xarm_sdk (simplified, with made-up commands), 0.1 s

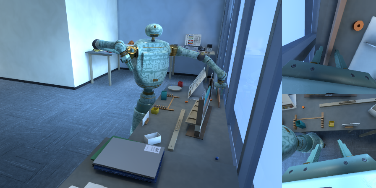R 326 -332 382, 25 40 -88, 84 -54 -1, 56. L 424 625 55, 0 0 -100, -69 -72 0, 38. Base. Camera 1798 -925 744, -85 40 -35, 42 91 2
right.set_servo_cartesian([325.6, -332.1, 382.4, -179.6, -28.3, 56.9])
right.set_gripper_position(432)
left.set_servo_cartesian([424.1, 624.6, 54.9, 179.9, 0.2, -43.9])
left.set_gripper_position(290)
base.move(0.0, 0.0, 0.0)

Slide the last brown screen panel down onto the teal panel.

right.set_servo_cartesian([325.5, -332.1, 382.3, -179.6, -28.3, 56.9])
left.set_servo_cartesian([423.9, 624.2, 40.6, 180.1, 0.2, -43.9])
